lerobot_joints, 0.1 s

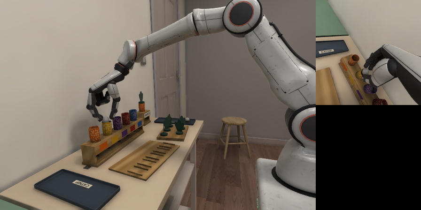R joints 3 26 78 13 57 -66, 755 60 924, 0 0 -100, 83 56 0, 26, tips 21 42 176, 34 89 178, 9 91 178, -14 58 88, -30 56 80. Torso joints 356. Base. Camera 227 621 1103, 44 -88 -19, -90 -44 -4
{"j1.pos": 3.1, "j2.pos": 25.7, "j3.pos": 78.3, "j4.pos": 13.5, "j5.pos": 57.1, "j6.pos": -66.5, "grip.pos": 19, "thumb_x.pos": 21.4, "thumb_y.pos": 42.3, "thumb_z.pos": 176.5, "index_x.pos": 33.5, "index_y.pos": 88.7, "index_z.pos": 178.2, "middle_x.pos": 8.8, "middle_y.pos": 91.0, "middle_z.pos": 177.8, "ring_x.pos": -13.8, "ring_y.pos": 57.9, "ring_z.pos": 88.0, "little_x.pos": -30.0, "little_y.pos": 56.4, "little_z.pos": 79.6, "t1.pos": 356.4, "forward.pos": 0.0, "left.pos": 0.0, "turn_left.pos": 0.0}

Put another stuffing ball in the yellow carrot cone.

{"j1.pos": 3.1, "j2.pos": 25.7, "j3.pos": 78.3, "j4.pos": 13.5, "j5.pos": 57.1, "j6.pos": -66.5, "grip.pos": 43, "thumb_x.pos": 21.4, "thumb_y.pos": 26.9, "thumb_z.pos": 176.2, "index_x.pos": 33.5, "index_y.pos": 106.7, "index_z.pos": 178.2, "middle_x.pos": 8.8, "middle_y.pos": 107.0, "middle_z.pos": 177.8, "ring_x.pos": -13.8, "ring_y.pos": 57.0, "ring_z.pos": 93.8, "little_x.pos": -30.0, "little_y.pos": 54.5, "little_z.pos": 83.6, "t1.pos": 356.4, "forward.pos": 0.0, "left.pos": 0.0, "turn_left.pos": 0.0}
